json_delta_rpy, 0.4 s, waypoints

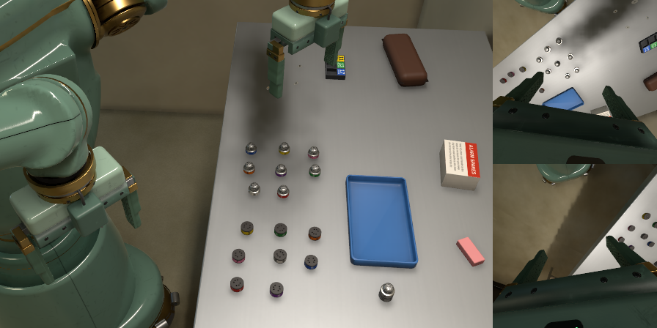R 458 -11 172, -1 0 -100, 0 100 0, 110. L 406 403 183, -1 -1 -100, 0 100 -1, 110. Camera 867 -113 738, -50 43 -75, 65 76 0

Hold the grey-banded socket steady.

{"right": {"position": {"x": -2.2, "y": 0.2, "z": -15.8}, "rotation": {"roll": -0.3, "pitch": -0.5, "yaw": 0.1}}, "left": {"position": {"x": -1.7, "y": -0.7, "z": -16.5}, "rotation": {"roll": 0.3, "pitch": -0.4, "yaw": 0.0}}}
